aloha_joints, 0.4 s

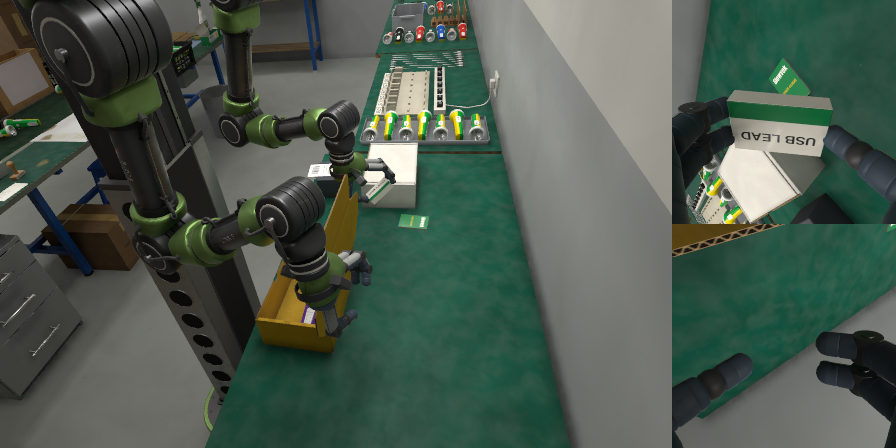R joints 15 -17 140 -10 -107 -90, 382 -247 242, 37 43 -82, 13 86 50, 43, tips 0 -30 129, 12 30 131, -12 30 130. L joints -23 -24 132 1 -110 54, 353 179 175, 53 33 -78, -68 -39 -62, 65, tips 0 37 136, 12 -45 147, -12 -44 144. Torso joints 718. Base. Camera 498 -704 796, -23 74 -63, 97 21 -11
[-0.407, -0.414, 2.308, 0.013, -1.922, 0.945, 0.51, 0.000, 0.037, 0.136, 0.012, -0.045, 0.147, -0.012, -0.044, 0.144, 0.259, -0.299, 2.436, -0.173, -1.871, -1.576, 0.34, 0.000, -0.030, 0.129, 0.012, 0.030, 0.131, -0.012, 0.030, 0.130, 0.718, 0.000, 0.000, 0.000]

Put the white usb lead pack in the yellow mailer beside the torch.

[-0.678, -0.516, 2.398, 0.278, -1.816, 1.649, 0.39, 0.000, 0.031, 0.135, 0.012, -0.043, 0.147, -0.012, -0.032, 0.143, 0.259, -0.299, 2.436, -0.174, -1.871, -1.576, 0.34, 0.000, -0.030, 0.129, 0.012, 0.029, 0.131, -0.012, 0.029, 0.130, 0.718, 0.000, 0.000, 0.000]
